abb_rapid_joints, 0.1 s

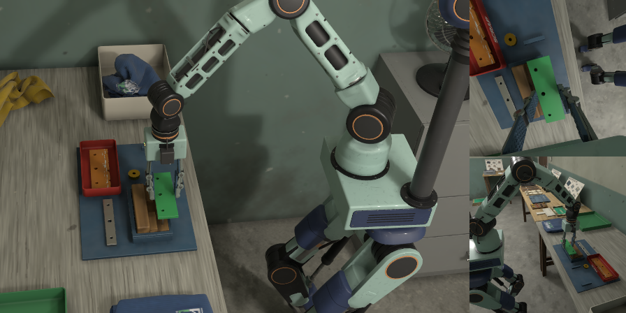R joints 26 38 33 103 -27 48 -72, 521 -5 97, -1 0 -100, -100 -6 1, 49. Torso joints 349. Base. Camera 627 1343 1365, -15 -75 -65, -99 13 8
MoveAbsJ [25.6,37.7,33.2,103.0,-27.0,47.9,-72.4], vmax, fine, tool0;
g_MoveTo 48.8;
Set_torso [349.2];
Set_base [0.0,0.0,0.0];

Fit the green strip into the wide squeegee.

MoveAbsJ [25.4,37.9,33.2,103.0,-27.0,47.7,-72.1], vmax, fine, tool0;
g_MoveTo 40.9;
Set_base [-0.2,0.0,0.0];
